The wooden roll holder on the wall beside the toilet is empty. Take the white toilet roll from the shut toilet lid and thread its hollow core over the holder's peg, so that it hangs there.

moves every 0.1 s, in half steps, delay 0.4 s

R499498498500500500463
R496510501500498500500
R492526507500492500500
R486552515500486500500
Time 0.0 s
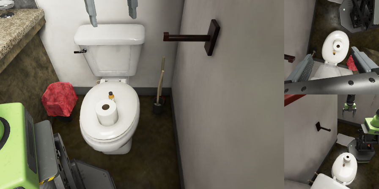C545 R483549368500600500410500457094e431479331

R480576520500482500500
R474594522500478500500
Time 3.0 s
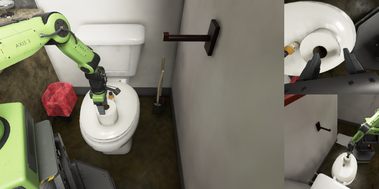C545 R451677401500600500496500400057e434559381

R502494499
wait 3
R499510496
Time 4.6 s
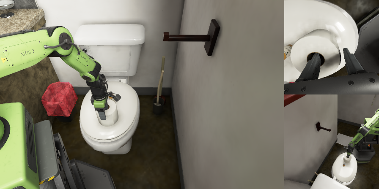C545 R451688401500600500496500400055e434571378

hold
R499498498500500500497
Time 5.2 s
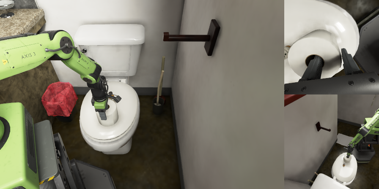C545 R451689401500600500496500400045e434572378

hold
R502498499500500500497
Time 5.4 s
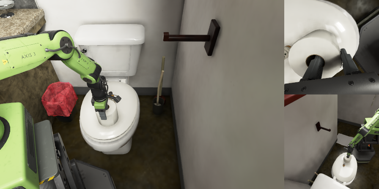C545 R451689401500600500496500400044e434572378

R502500499500500500496
R502500499500500500508
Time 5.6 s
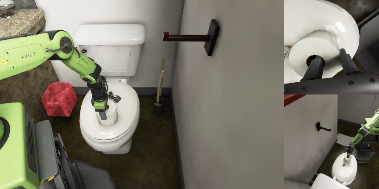C545 R451689401500600500496500400043e434572378

hold
R500500497499500498508
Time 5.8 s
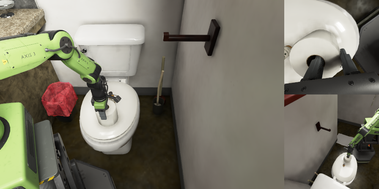C545 R451689401500600500496500400042e434572378

hold
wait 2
R499498498
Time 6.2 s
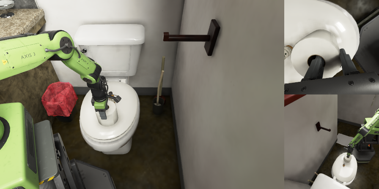C545 R451689401500600500497500400041e434572378

hold
hold
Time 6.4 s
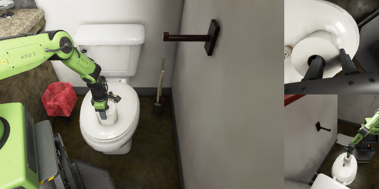C545 R451689401501600500497500400041e433572378

R500490500501502502500
R500480500500502503500
R502464499e510464505
R500452497500500500508e508452509
R500450500
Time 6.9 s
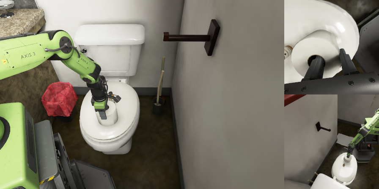C545 R451689401501600500497500400041e433571378

R499458498
R500474497
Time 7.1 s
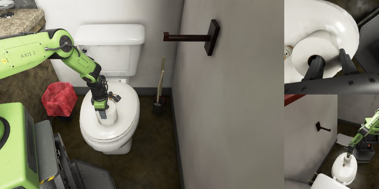C545 R451687401500600500496500400041e434568379

hold
hold
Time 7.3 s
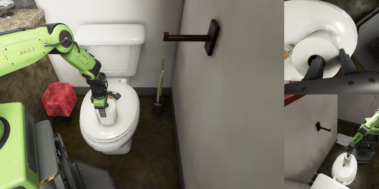C545 R451681401500600500496500400041e435562380

hold
hold
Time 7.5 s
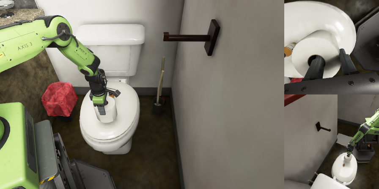C545 R451678401500600500496500400040e434559380

hold
R507480499500500494500
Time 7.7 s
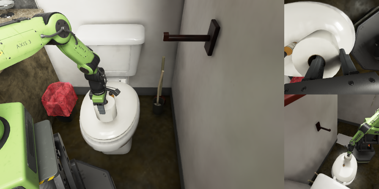C545 R451677401500600500496500400040e434559380

R517460498501500486500
R529432496500500476500
R537412494499500469500
R543398494500500463500
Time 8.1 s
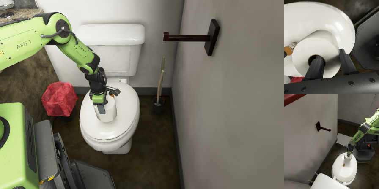C545 R451677401500600500496500400040e434558381

R546394494498500462500
R546392494498498462500
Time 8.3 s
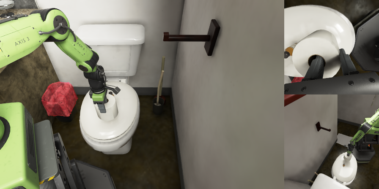C545 R454673401506600500496500400040e431552382

R546392494498500462500
R544390493500500460500
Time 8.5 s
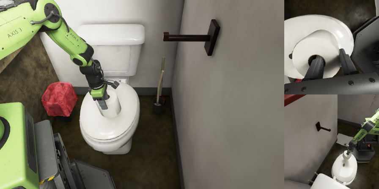C545 R458663400518598500496500400040e425543384

R546390492500500460500
R547388493500500460500
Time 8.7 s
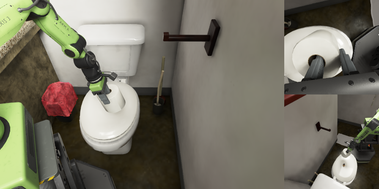C545 R462652400531595499496500400040e419536384

R546390494500500460500
R544388496500500460500
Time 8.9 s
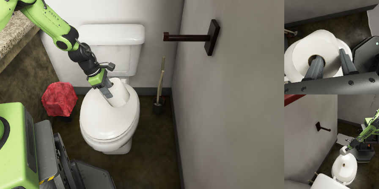C545 R467641399544590499496500400040e412530384

R544388493500500460500
R544388493500500460500
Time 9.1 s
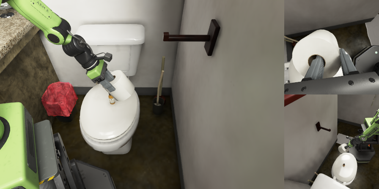C545 R472630398556583499497501400040e407525383

R543388494500500460500e471486491
R542392493498500462500
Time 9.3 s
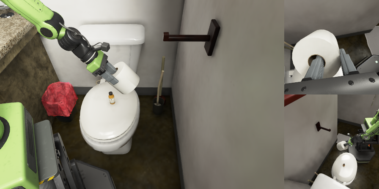C545 R475621398565576498497501400040e404523382

R539398493500500463500
R536402495499500466500
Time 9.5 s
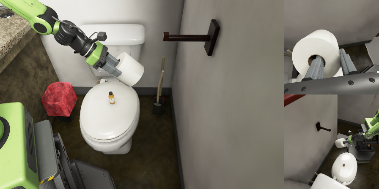C545 R481607397577564498497501400040e398519381

R533408495499500469500
R527426495500500476500
